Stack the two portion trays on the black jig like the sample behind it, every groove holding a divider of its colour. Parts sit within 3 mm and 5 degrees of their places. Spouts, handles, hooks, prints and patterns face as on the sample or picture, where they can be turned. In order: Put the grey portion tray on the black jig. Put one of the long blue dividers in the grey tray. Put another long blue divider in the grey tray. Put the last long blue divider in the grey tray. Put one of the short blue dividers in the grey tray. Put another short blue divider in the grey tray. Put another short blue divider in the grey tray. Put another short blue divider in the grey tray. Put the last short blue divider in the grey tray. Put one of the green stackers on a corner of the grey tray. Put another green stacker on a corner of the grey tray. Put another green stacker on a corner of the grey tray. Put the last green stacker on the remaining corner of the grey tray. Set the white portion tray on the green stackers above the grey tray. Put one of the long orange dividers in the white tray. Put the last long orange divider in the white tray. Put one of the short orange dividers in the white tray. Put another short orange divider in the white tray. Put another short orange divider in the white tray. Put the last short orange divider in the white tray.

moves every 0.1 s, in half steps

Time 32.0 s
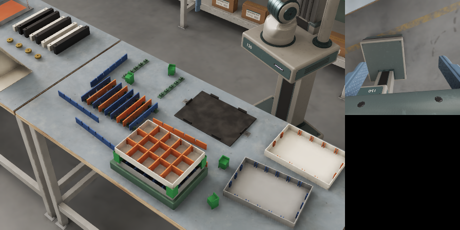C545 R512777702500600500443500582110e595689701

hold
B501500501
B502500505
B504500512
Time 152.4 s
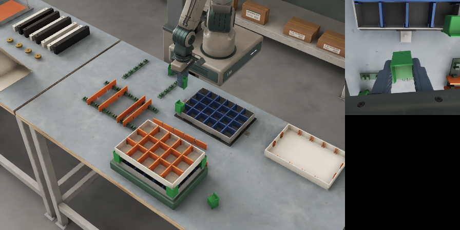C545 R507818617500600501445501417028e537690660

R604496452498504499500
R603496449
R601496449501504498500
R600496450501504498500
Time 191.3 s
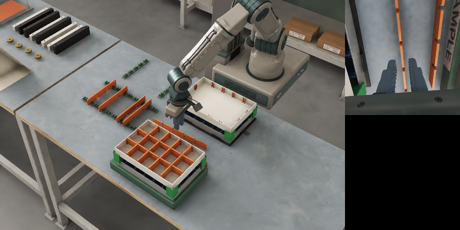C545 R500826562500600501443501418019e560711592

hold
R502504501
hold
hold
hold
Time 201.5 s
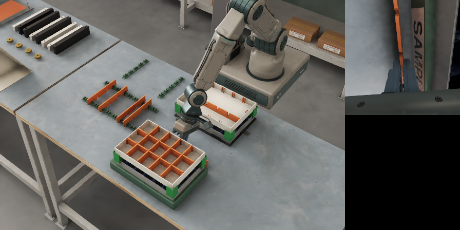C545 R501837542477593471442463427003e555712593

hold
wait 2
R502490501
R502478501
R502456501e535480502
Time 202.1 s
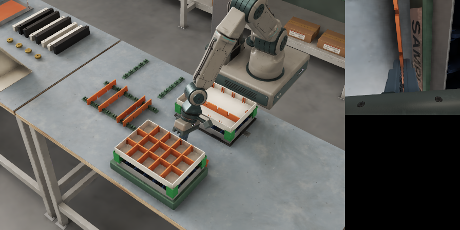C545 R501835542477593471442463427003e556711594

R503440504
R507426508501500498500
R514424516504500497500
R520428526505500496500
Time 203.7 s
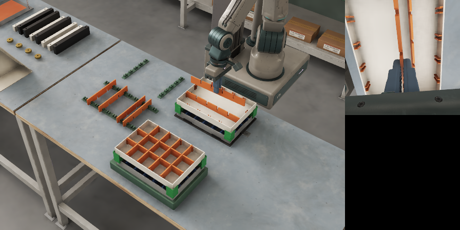C545 R538803589502600493437496422003e586687638

R529524535508500493500
R516526517
R506522505
R500514500
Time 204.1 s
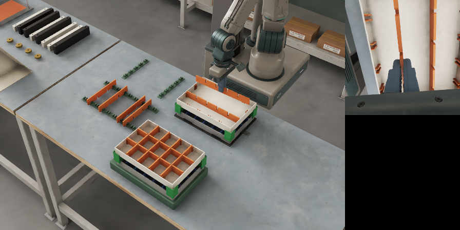C545 R542807594505600497437501422003e586687637

hold
R500502500
hold
hold
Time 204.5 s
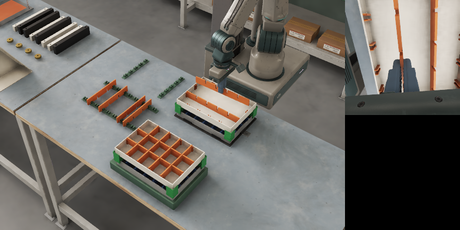C545 R542809594505600497437501422003e586687636

hold
R498506499
R498514499
R500520500
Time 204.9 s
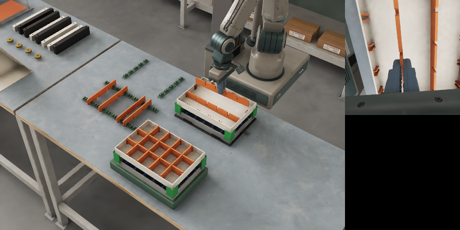C545 R541811594505600497437501422003e585687634

R500520500
R498518504
R495518504
R496518503501500503500
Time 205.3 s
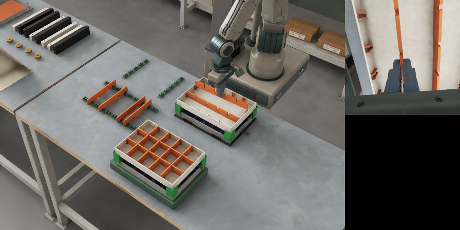C545 R541815595505600497437501422003e584688630

R500516500503500504500
R501518498504500505500
R501520498504500505500
R501520498504500505500
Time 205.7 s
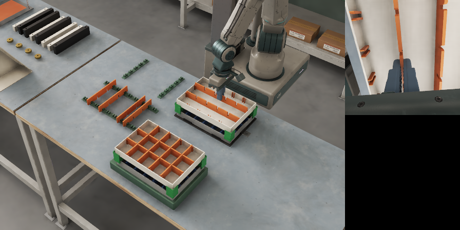C545 R541819594502600500437501422003e583689625

R503516499503498504500
hold
hold
R500500500
hold
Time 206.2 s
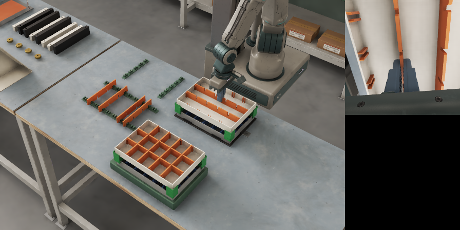C545 R541820594500600501438501422003e583689623

R500500500500500500517
hold
hold
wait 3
R500490500
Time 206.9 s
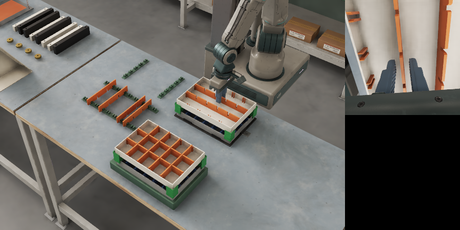C545 R541820594500600501438501422020e583689623

R500478500
R497458501500502500500
R493444501500504500500
R478448500500512500500
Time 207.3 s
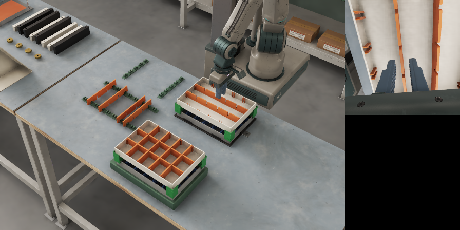C545 R541812594500600501437501422020e585688631

R458464499500522500500
R440484498500532500500
R431496498500538500500
R428500499500540500500
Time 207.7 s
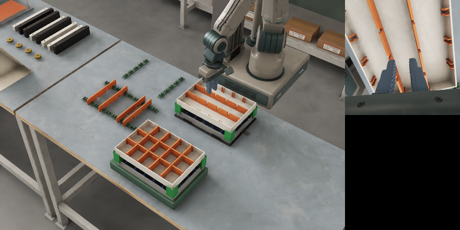C545 R530808594500600500422501437020e583688628

R427500498500540500500
R428502499500538500500
R426502500501538503500
R428502501501538503500
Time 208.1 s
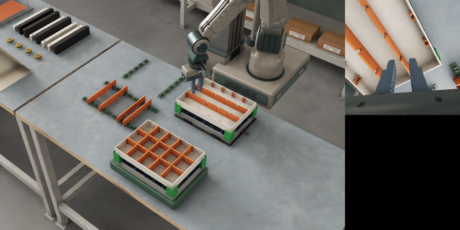C545 R517808593501600500409501458020e577692617

R428500499500538500500
R428500499500540500500
R427500498499540502500e462532451
R427502498499538502500
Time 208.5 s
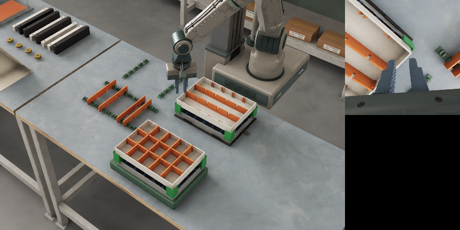C545 R502808593501600501401501485020e569698607

R428502499500538500500
R428500501500540500500
R428500501500540500500
R428500499499538502500
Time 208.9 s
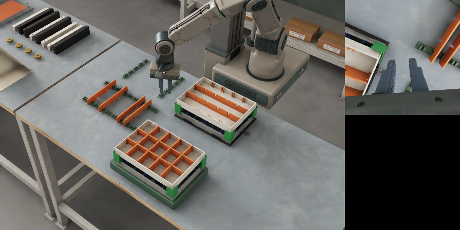C545 R485808592501600501401501517020e560706599

R428502496499538502500
R427504498499538502500
R428508499500538500500
R430524500500538500500
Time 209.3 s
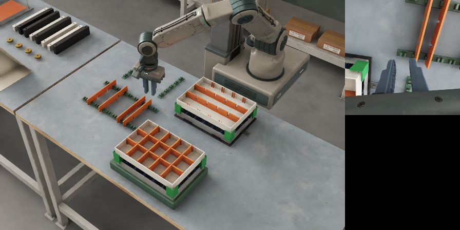C545 R470809591501600500410501543020e549715594

R433540499499536502500
R446558499499528502500
R467568499500518500500
R485558499500510500500
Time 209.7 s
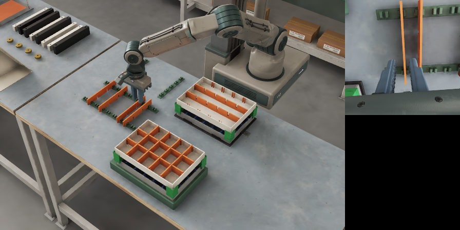C545 R459820591501600500421501561020e539726591

R494540499e488526489
R500522500
R502510501
R500502500
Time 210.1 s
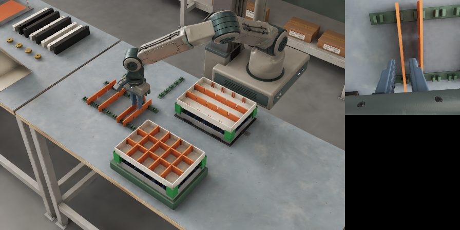C545 R458826591501600500422501562020e537730589

hold
hold
R500506500
R501514498498500499500
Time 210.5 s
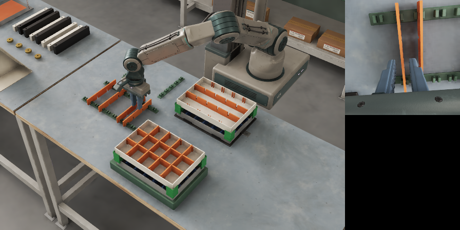C545 R458827591501600500422501562020e537730589

R502526496
R502532496499500497500
R501536498
R498534499498500499500
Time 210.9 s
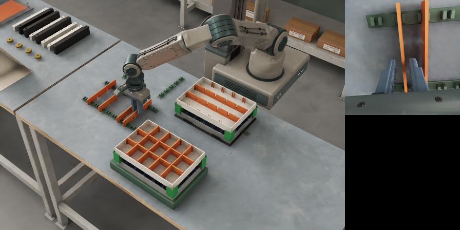C545 R458834590502600499422502562020e534733589

R500528500
R500518500
R500510500
hold
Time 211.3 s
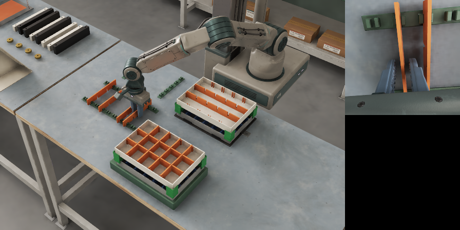C545 R458837590502600499422503562020e533735588

hold
R502498501500500500480
hold
hold
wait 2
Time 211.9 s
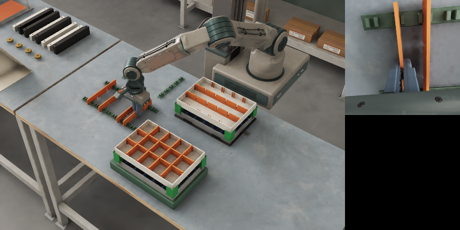C545 R458837591502600499422502562003e533735589

hold
R501492498
R501484498
R501476498
R502468501
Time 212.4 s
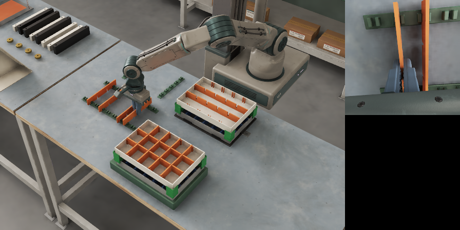C545 R458835590502600499422502562003e534734589

R503452499
R508436502
R525430504
R546432508e551448502
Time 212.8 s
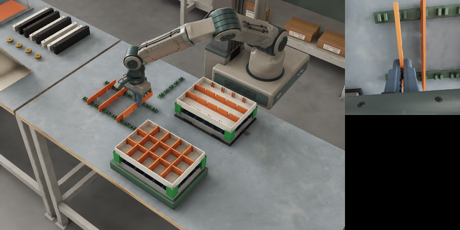C545 R460823591502600498422502562003e538727591

R571446510
R592460514502500501500
R606472517
R609474516
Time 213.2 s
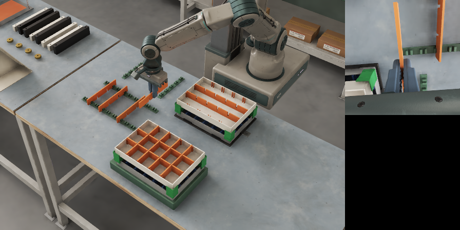C545 R477814594501600499422501562003e554713592

R610476514
R609476516
R611478517
R607478515
